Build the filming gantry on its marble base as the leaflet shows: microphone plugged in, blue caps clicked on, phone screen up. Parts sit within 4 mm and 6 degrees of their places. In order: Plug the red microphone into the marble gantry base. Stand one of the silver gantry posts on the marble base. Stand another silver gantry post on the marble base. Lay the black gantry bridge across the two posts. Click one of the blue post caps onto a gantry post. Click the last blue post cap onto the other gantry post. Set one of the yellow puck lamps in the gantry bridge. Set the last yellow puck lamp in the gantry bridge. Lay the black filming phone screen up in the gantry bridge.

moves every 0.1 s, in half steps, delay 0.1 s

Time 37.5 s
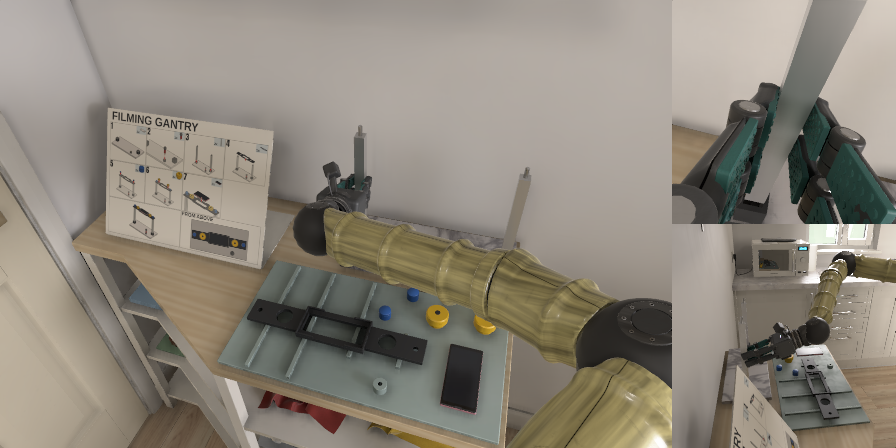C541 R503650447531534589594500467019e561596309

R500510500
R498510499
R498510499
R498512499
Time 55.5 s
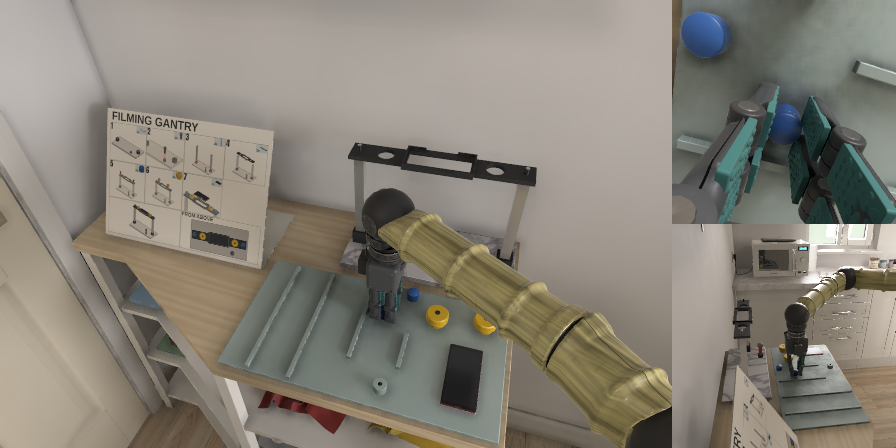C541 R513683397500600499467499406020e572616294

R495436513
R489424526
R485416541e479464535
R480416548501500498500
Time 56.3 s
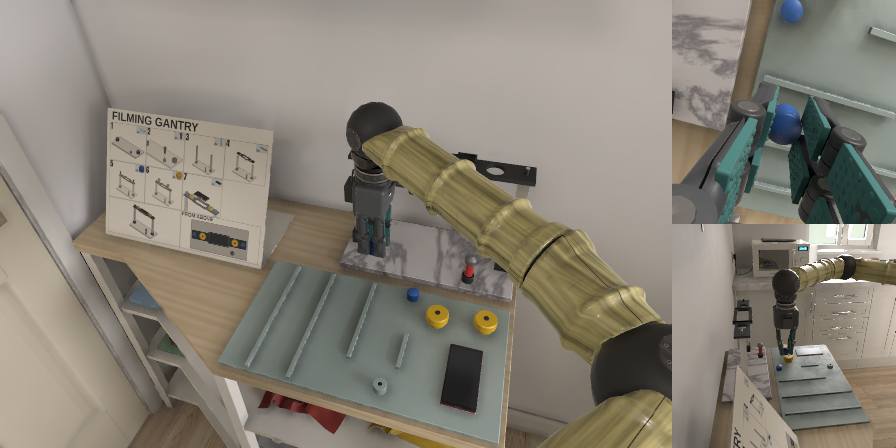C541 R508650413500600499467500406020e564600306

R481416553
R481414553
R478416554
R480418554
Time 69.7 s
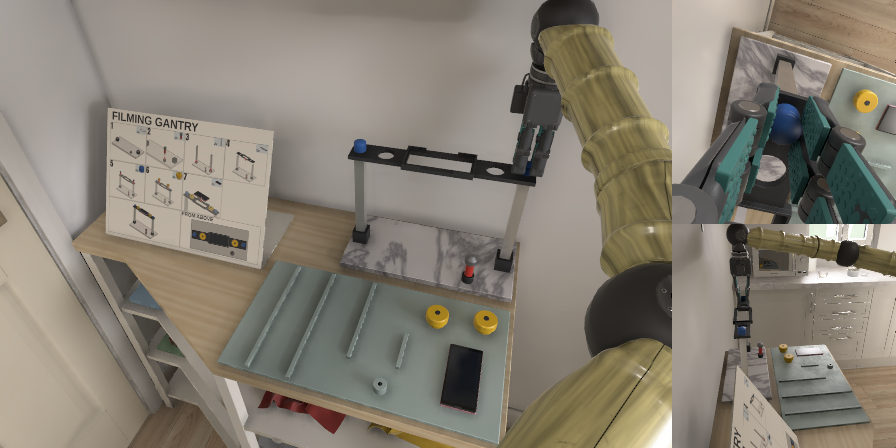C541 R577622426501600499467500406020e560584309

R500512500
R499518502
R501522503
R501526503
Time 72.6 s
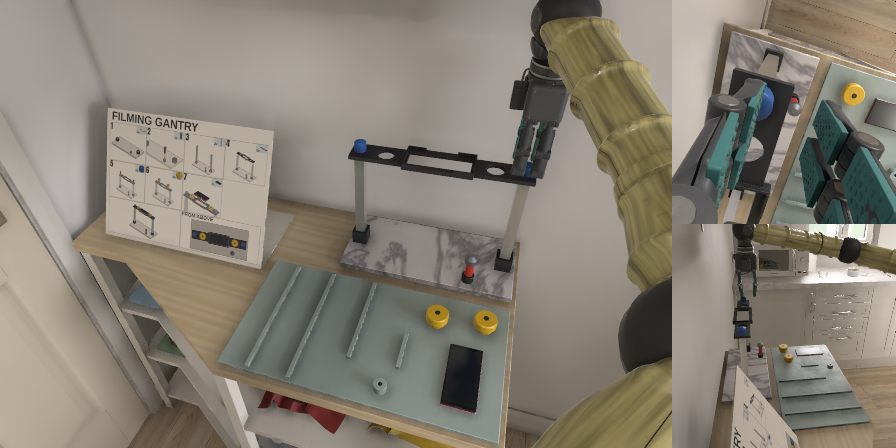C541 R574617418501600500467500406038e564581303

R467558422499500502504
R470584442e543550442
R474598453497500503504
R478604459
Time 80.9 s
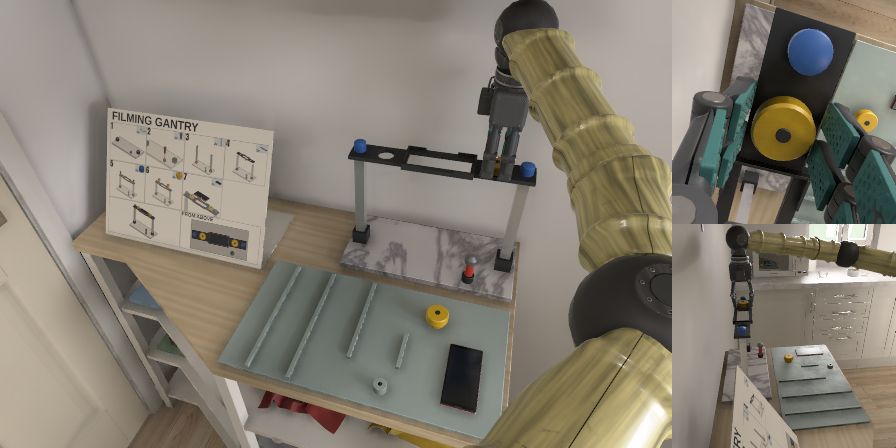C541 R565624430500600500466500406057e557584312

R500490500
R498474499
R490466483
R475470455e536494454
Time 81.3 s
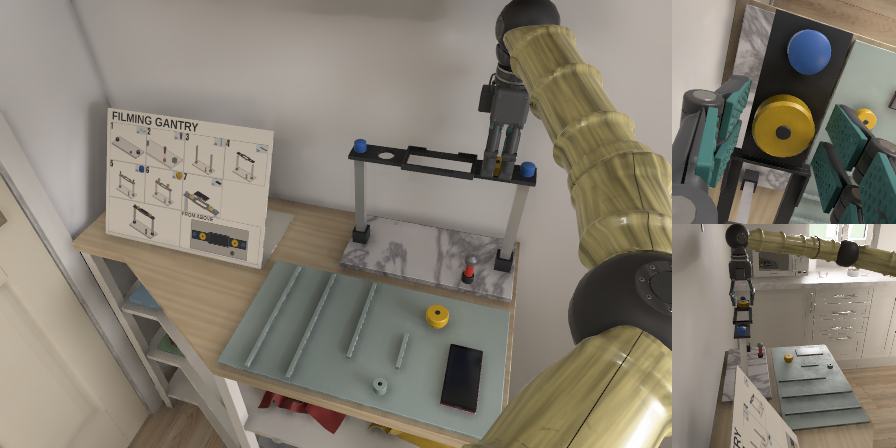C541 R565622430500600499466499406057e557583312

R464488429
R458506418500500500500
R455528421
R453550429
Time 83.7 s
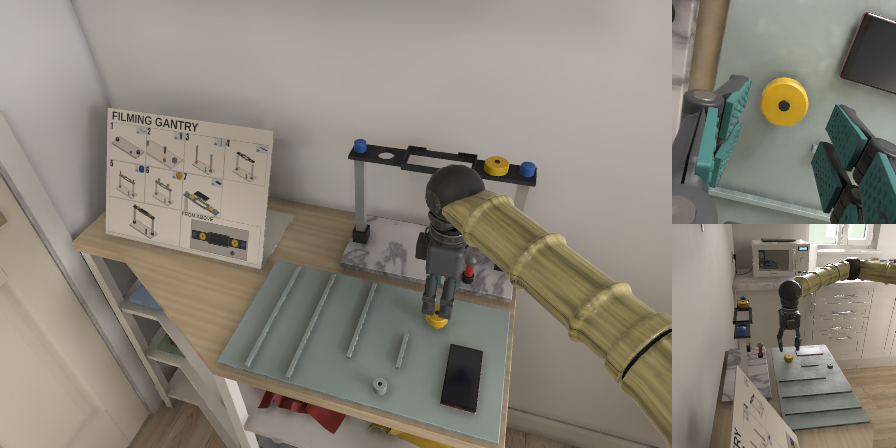C541 R537671392500600500467500405056e580607280

R500546500
R498544499
R498536499
R498520499
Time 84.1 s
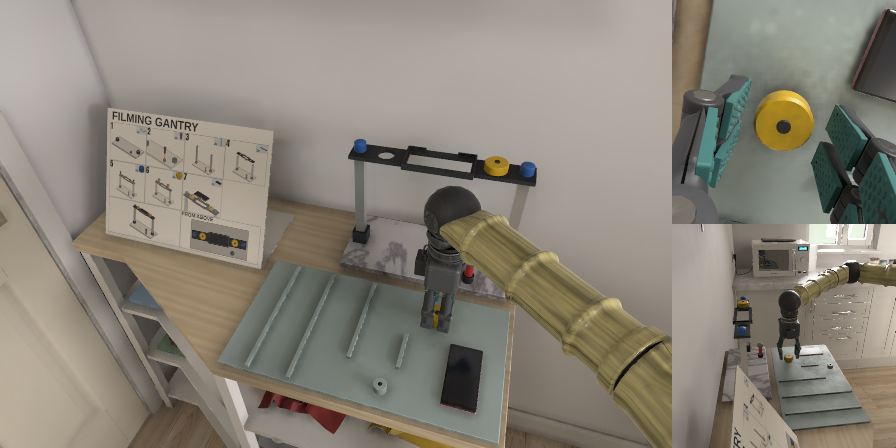C541 R537680392500600499467500405056e580611281

hold
hold
R500500500502500501460
R500500500502500501460
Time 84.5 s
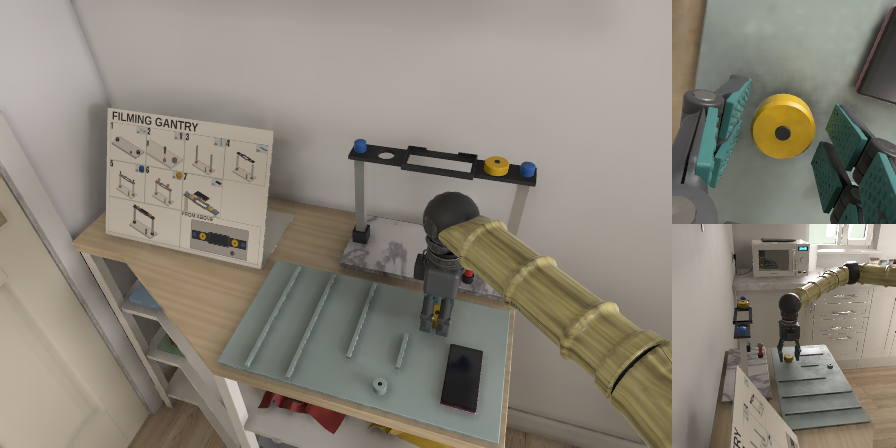C541 R537682392500600500467500405056e580612281

R500500500500500500460
R500498500498500499490
R499498502500500500490
R499500502500500500490
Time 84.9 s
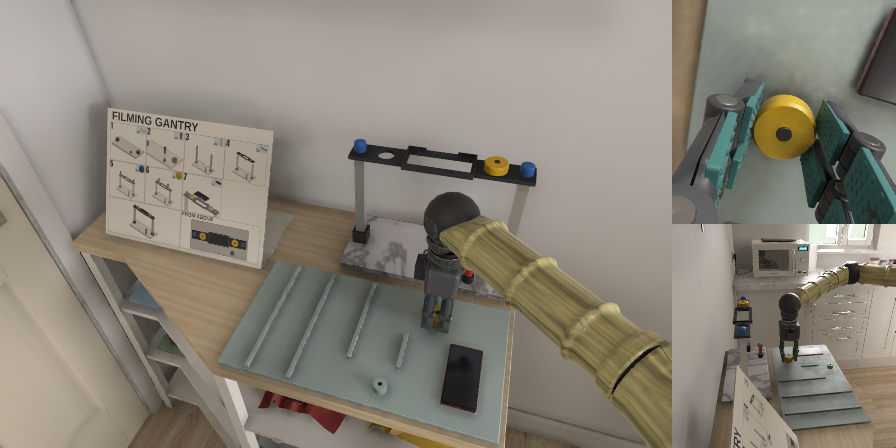C541 R537682392500600500467500405039e580612280

hold
hold
R498498499
hold
hold
R500500500
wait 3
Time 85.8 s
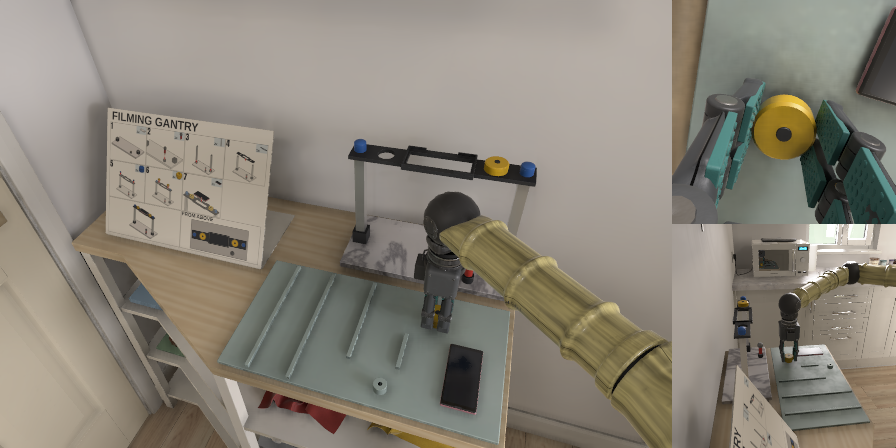C541 R537682392500600500467500405039e580612281

R498480499
R497460501e501490498
R494434510
R486420523
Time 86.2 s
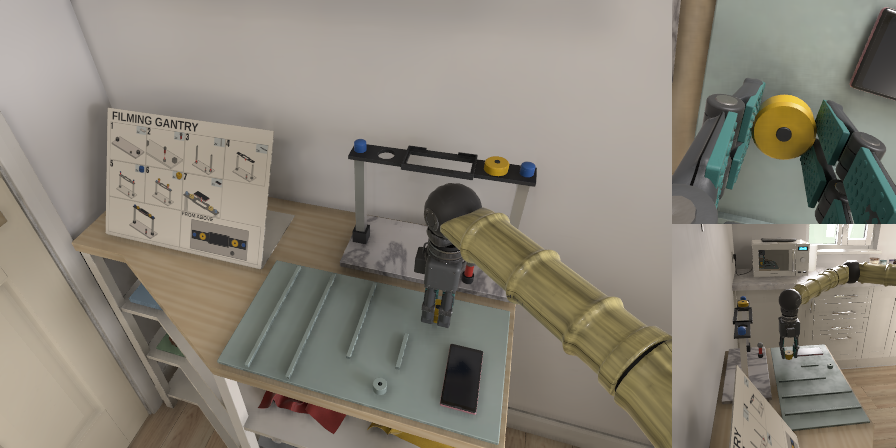C541 R537676392500600500467500405039e580611280

R477414536
R468412545
R467412549e471464549
R467414549
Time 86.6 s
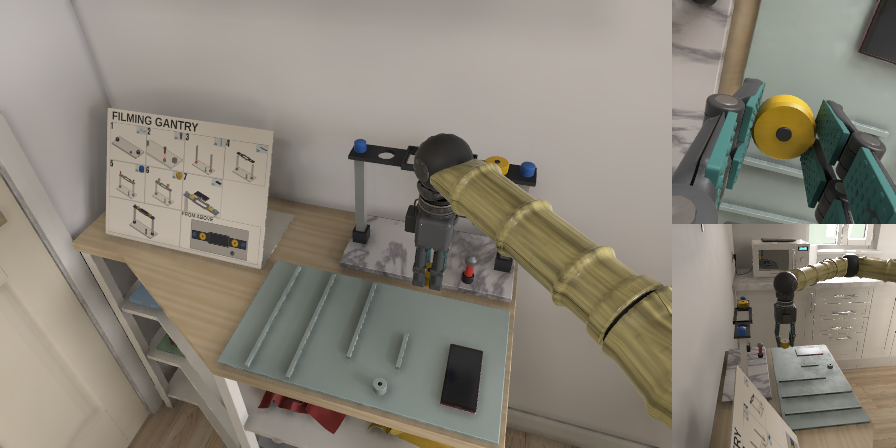C541 R532658400500600500467500405039e577602287

R467416549
R468412552501502498500
R466414551
R466416551e455458551
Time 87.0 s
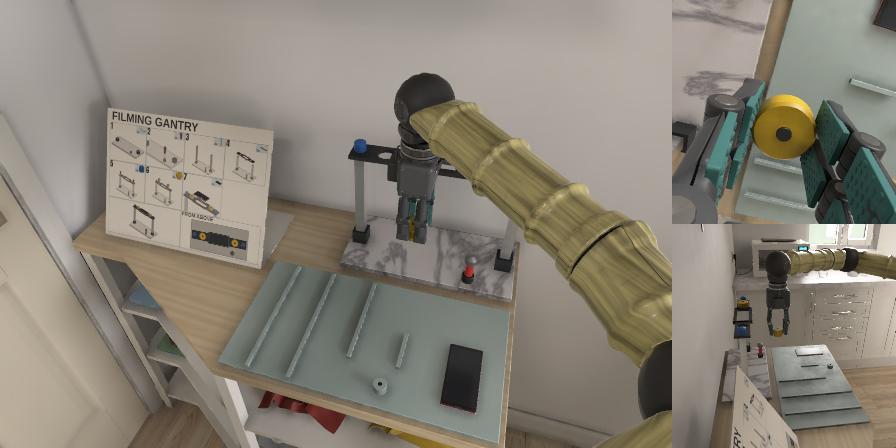C541 R525639411500600500466500406039e569593298

R468418552e454464550
R470422557
R473434571
R479454584
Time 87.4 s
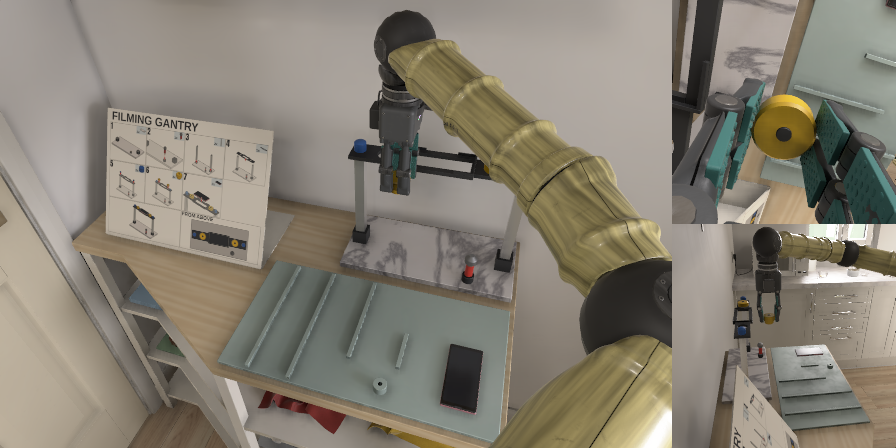C541 R519622424500600500466500406039e559584310

R486476592
R494494588
R498504568
R499504545
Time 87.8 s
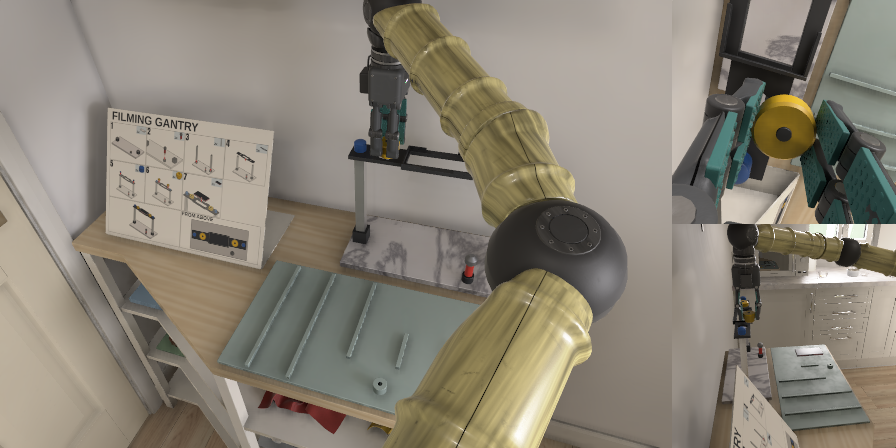C541 R516617442500600499467499406039e542580325

R500502522
hold
hold
R500500500
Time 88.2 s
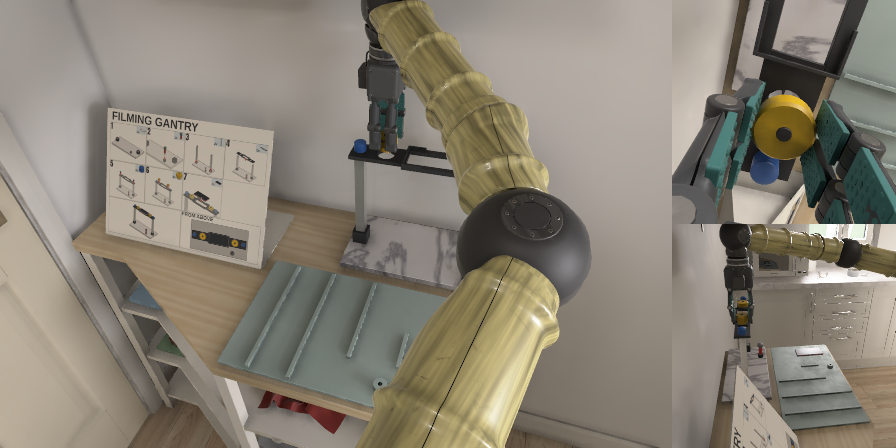C541 R516617446501600500466500406039e536580330

hold
R499504502
R502508501
R502510501
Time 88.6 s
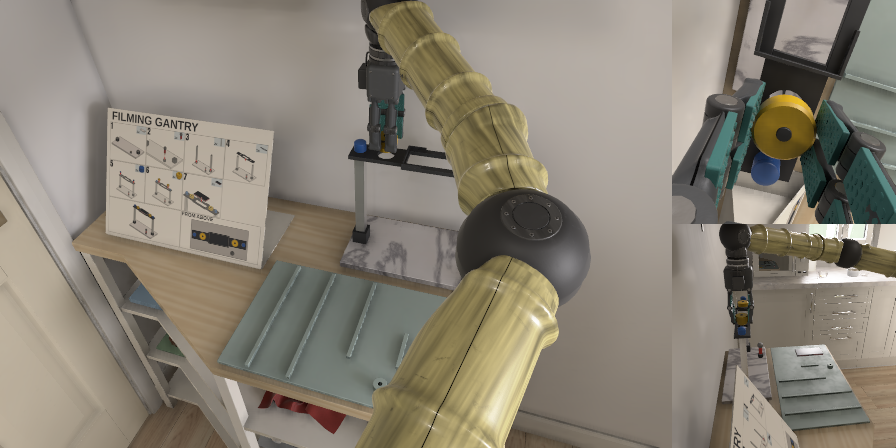C541 R516618447501600500467500406039e536580330

R500510500
R498510499
R498510499
R500510500
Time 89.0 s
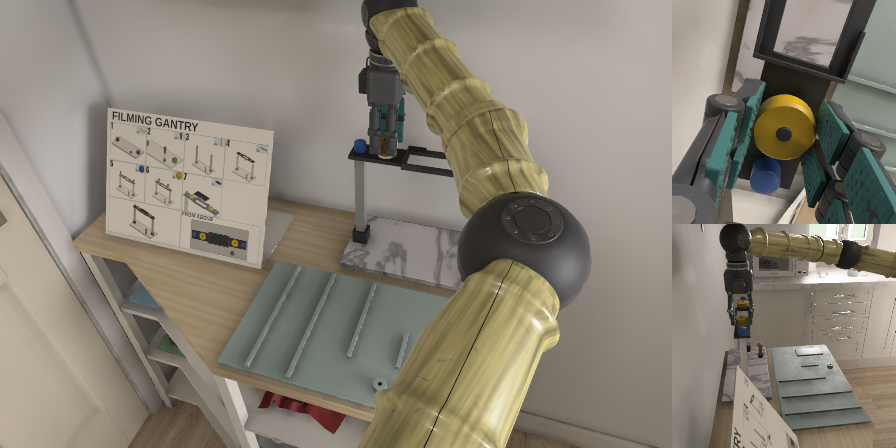C541 R517620447501600500467500406039e536581330

R500510500
R500510500
R500510500
R500508500
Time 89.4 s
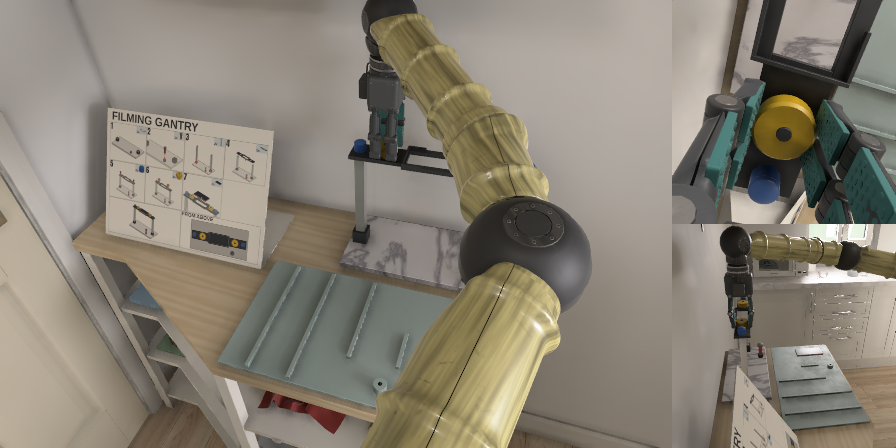C541 R517623447501600500466500406039e537582330

R500508500
R498502499
hold
hold
hold
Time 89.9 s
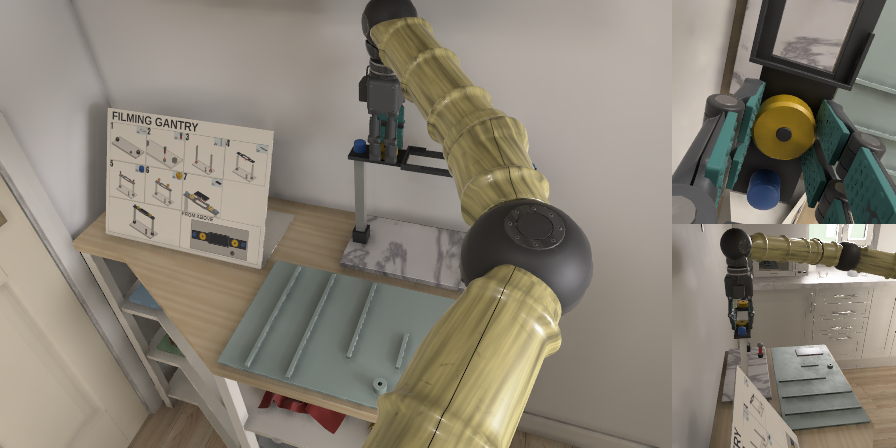C541 R517624447501600500466500406039e537583330

R500500500500498500517
hold
hold
hold
R498488499
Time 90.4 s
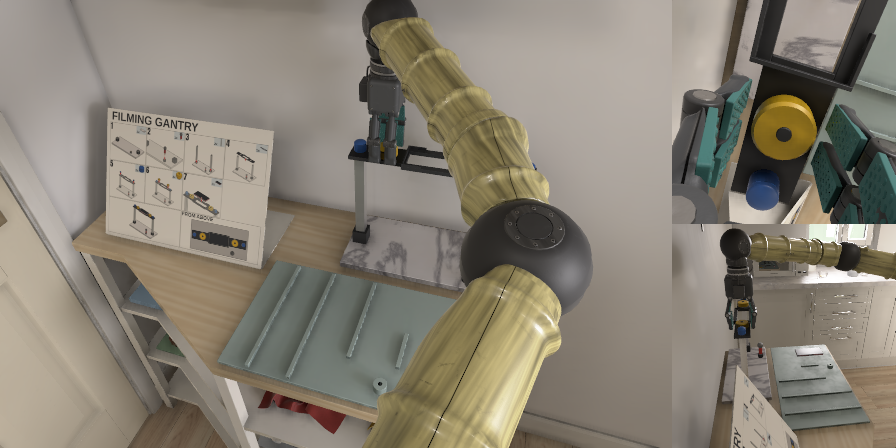C541 R517624447501600500467500405056e537583330

R499470497
R506464479500492500500
R514474450500478500500e551498460
R524490426500468500500
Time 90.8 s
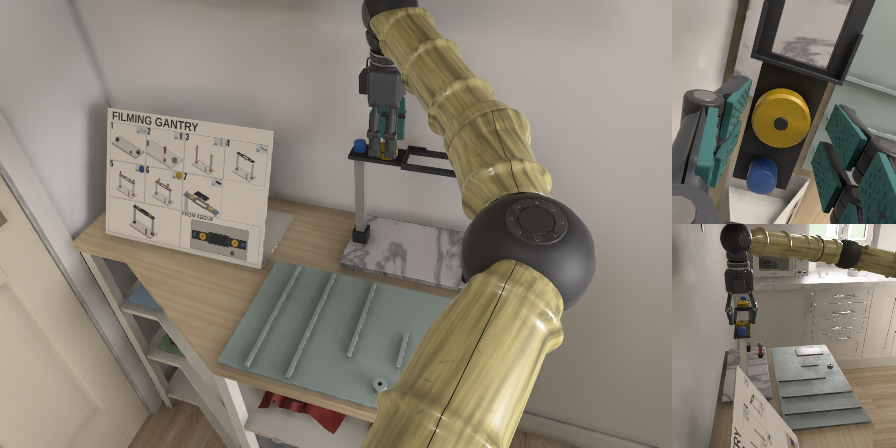C541 R517619445501600500469500405056e538580328

R528502416499464502500
R527512418499462502500
R524522421499462502500
R524532426497462501503
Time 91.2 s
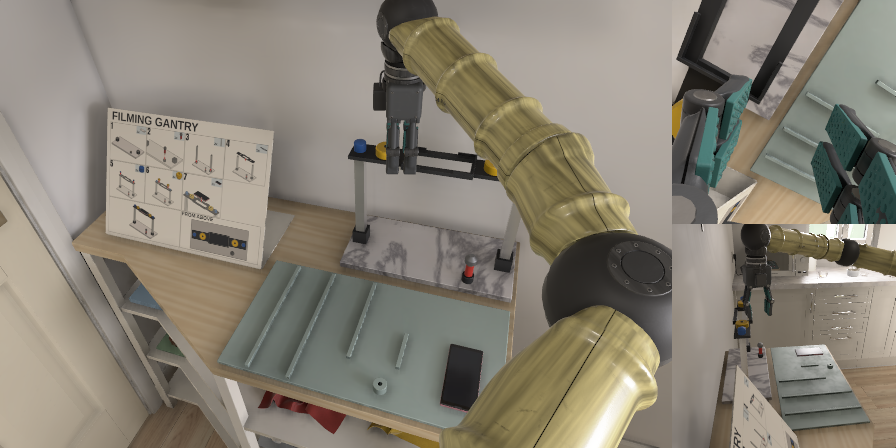C541 R522619429501600501494501400056e554582314

R524542430497462501500
R523550434497462501504
R522556436497462501500
R523558434498462499500e545540443
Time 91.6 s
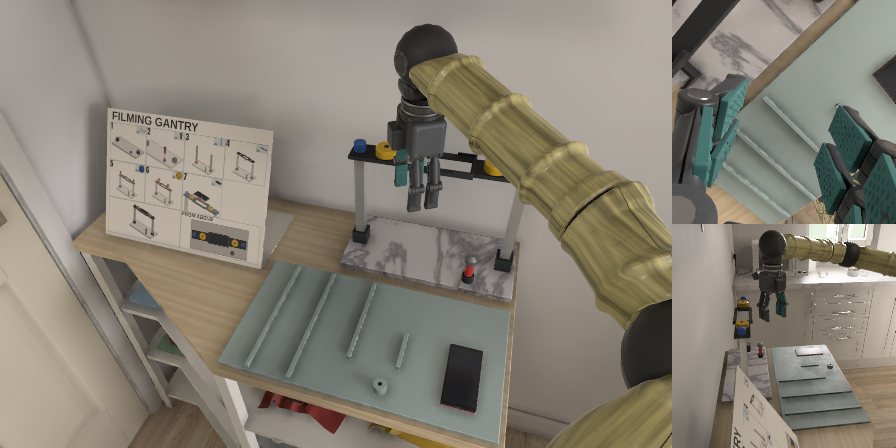C541 R527627413500600501523501403061e566587301

R523558434500462500500
R523558434499462502504
R524556436497462501500
R522558436497462501500
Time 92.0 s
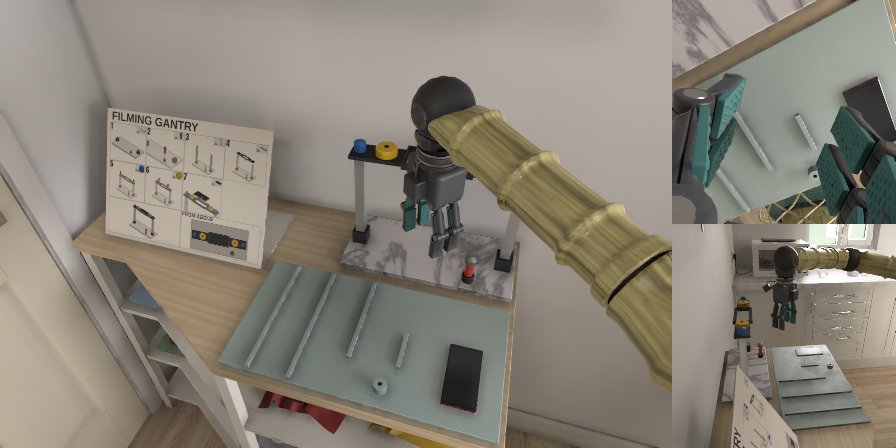C541 R532640399500600501549501413065e576595288

R522556436500464500500
R523556434500464500504
R523556434498462499500e528536438
R522556436497462501500
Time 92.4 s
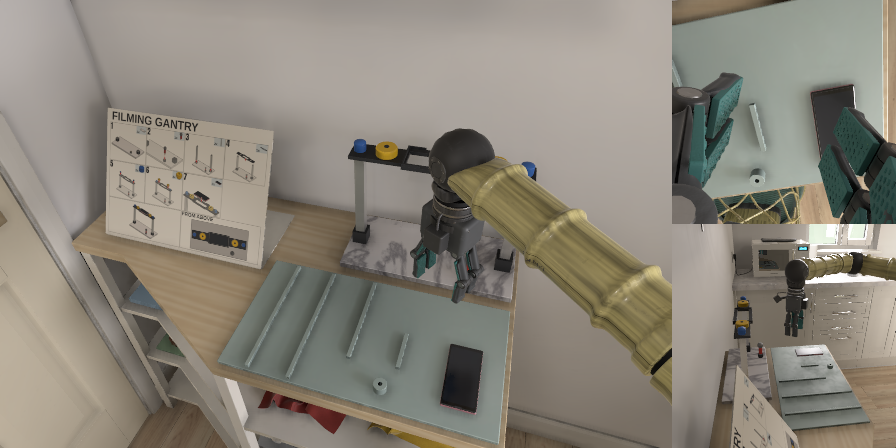C541 R536652385500600501571500430069e583601274

R521558437499462502500
R521556437500464500504
R522550442500468500500
R518544451498472499500
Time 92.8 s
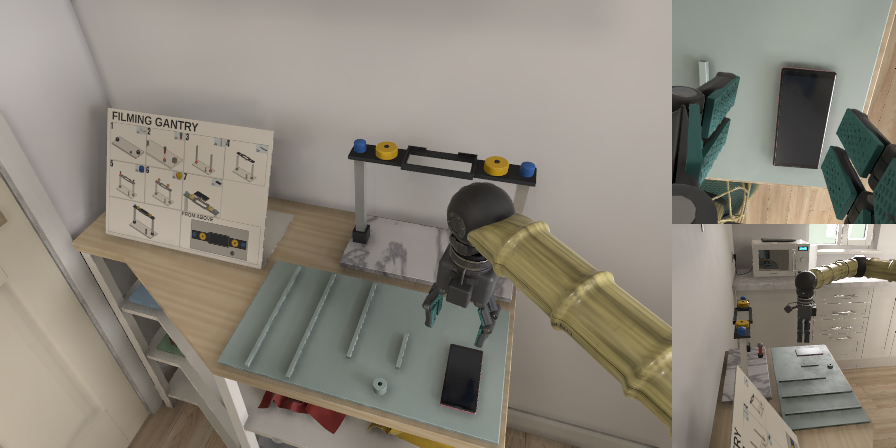C541 R541665371500600500588500453073e588607260

R513530464498478499500
R506516479500488500500
hold
hold
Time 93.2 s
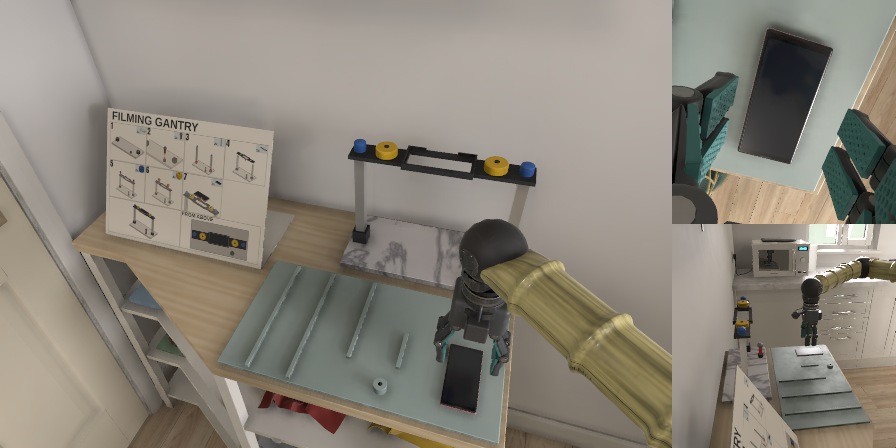C541 R544672363500600500595500468073e589609252

hold
R496520498
R493538497498498499500
R494550498
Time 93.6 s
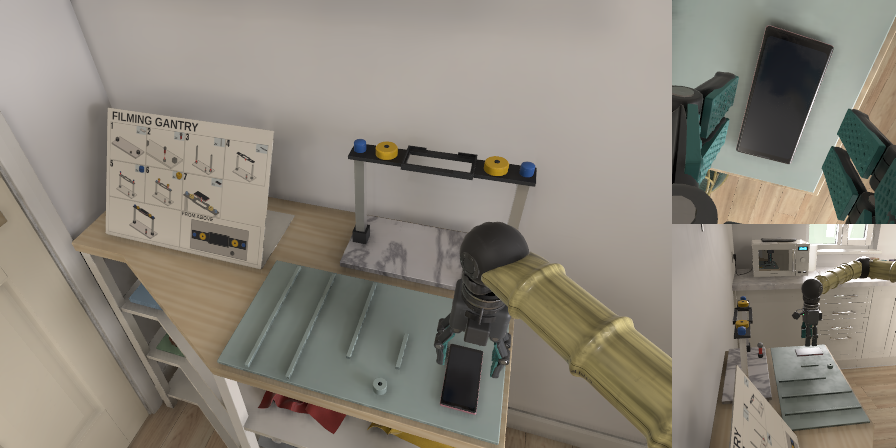C541 R544673362500600500595500468073e589610252

R498550499500500500500
R499546497
R498536499e499524497
R497522501e499518497
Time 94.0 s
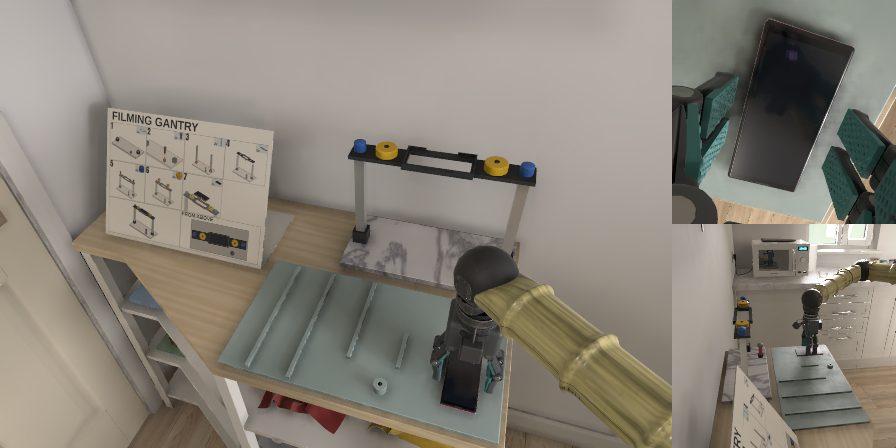C541 R543684362500600499595500468073e589614252

Re499502502
hold
R500502500500500500490
R500502500500500500490
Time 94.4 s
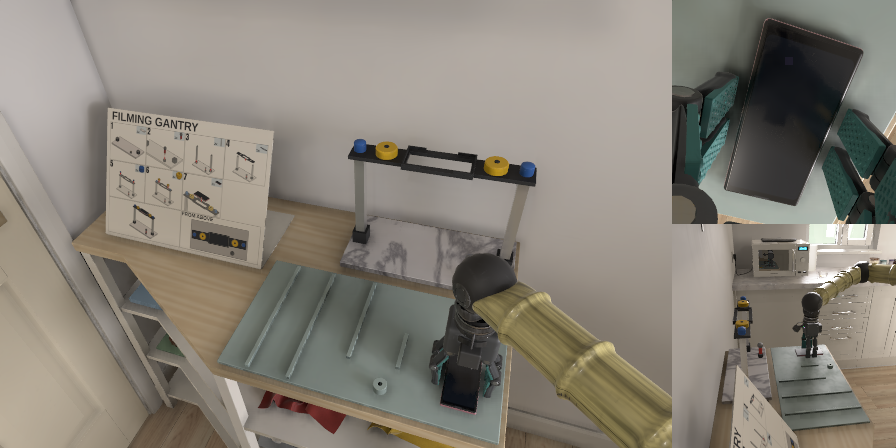C541 R543686362500600500595500468073e589615252

R498504499500500500490
R498506499500500500460
R498506499500500500490
R500508500500500500490
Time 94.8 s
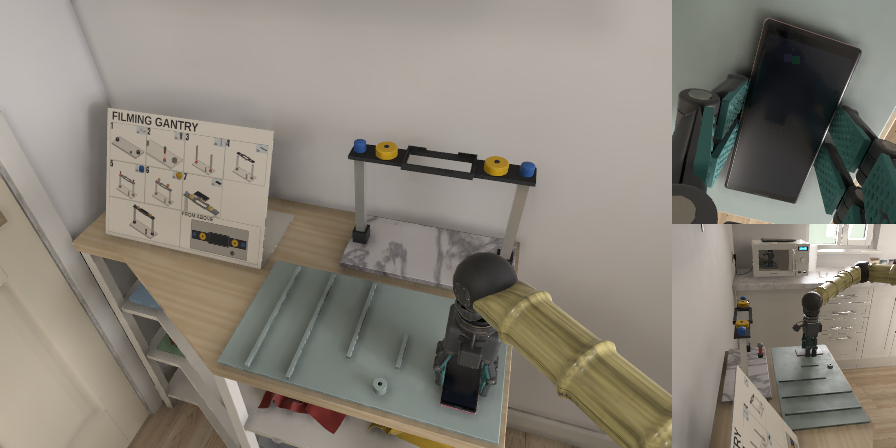C541 R543686362500600500595500468059e589615252

R500508500500500500490
R500508500500500500490
hold
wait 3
R500486500
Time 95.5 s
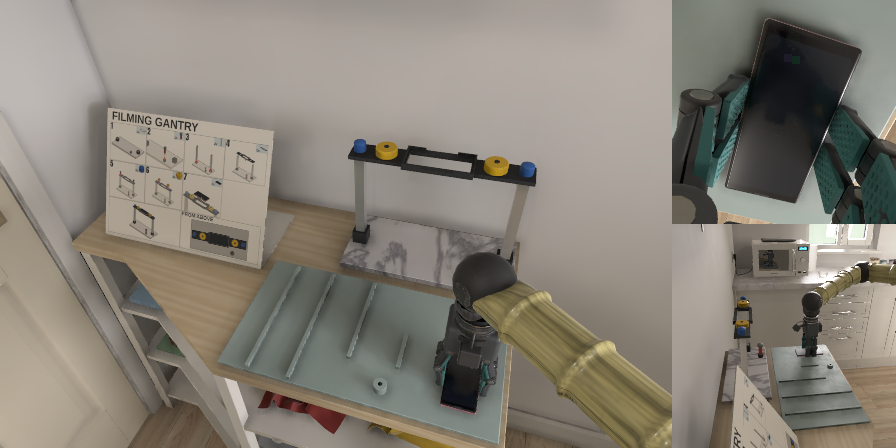C541 R543686362500600500595500468058e589615252

R498464504500502500500
R497434518500512500500e499476513
R495420533500524500500e496474526
R494426545503532499500e492476536
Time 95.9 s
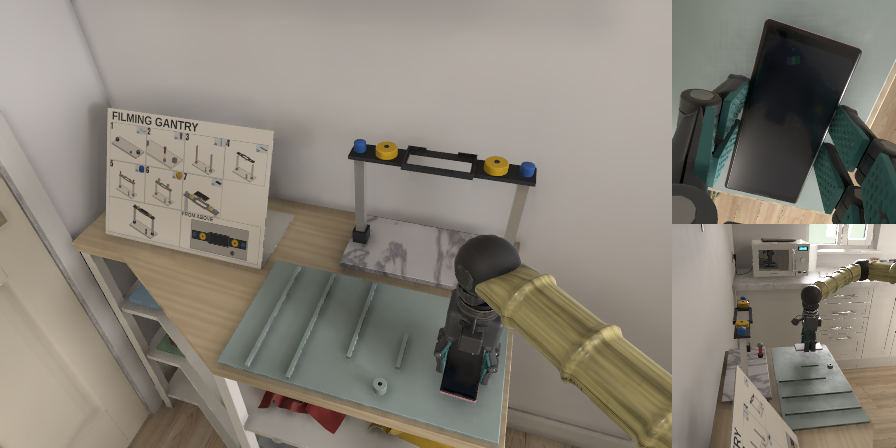C541 R543676364500600500593500462058e589612253

R494438552503536499500
R493442553503538499500
R493444553504540500500
R494442552504540500500
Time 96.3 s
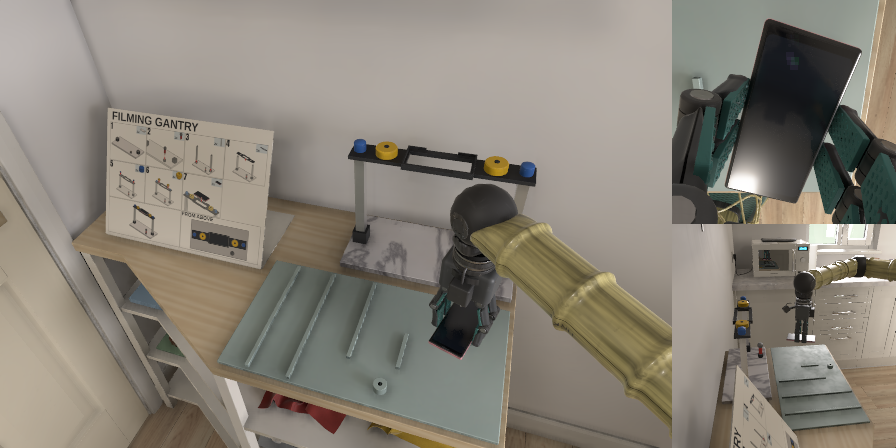C541 R542663375501600502579501439058e587607262

R494442552503538499500
R495442554503538499500
R495442554504538500500e482478544
R493442553504538500500e481478542
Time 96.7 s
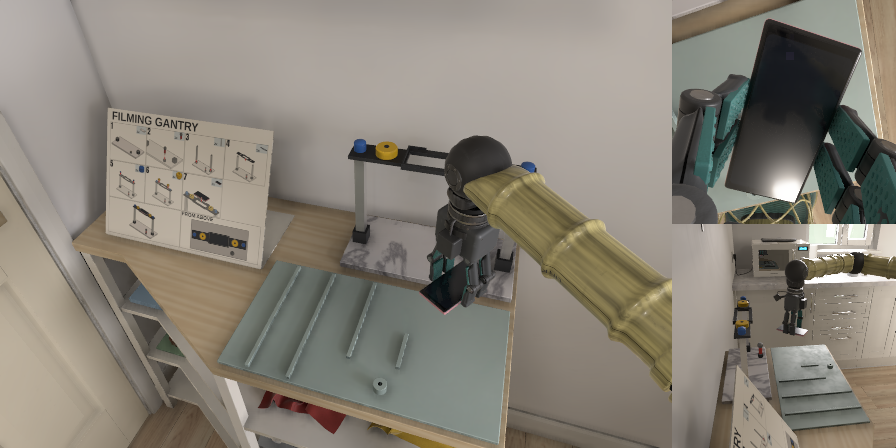C541 R541651387502600503558502418058e584600272

R493442553504538500500e478476547
R495440554503538499500
R493444553503538499500
R493446553504538500500
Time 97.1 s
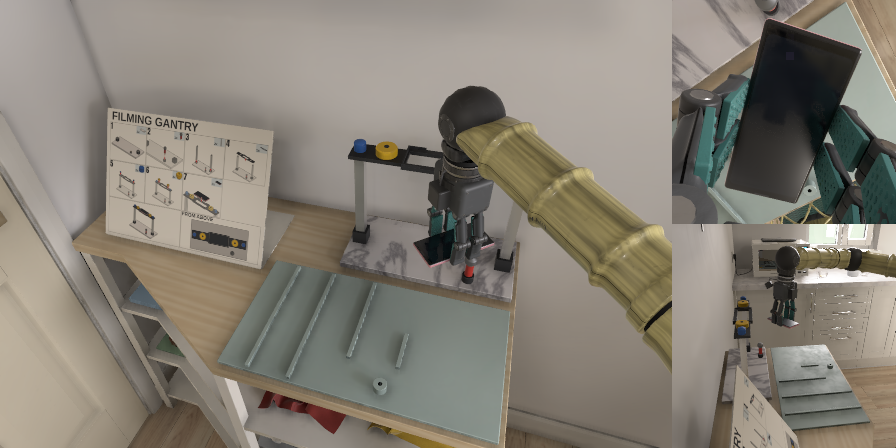C541 R541638399503600505532504405058e579595282

R495442554504540500500
R495442554504540500500
R494446558503538499500
R495454569503538499500e455480562
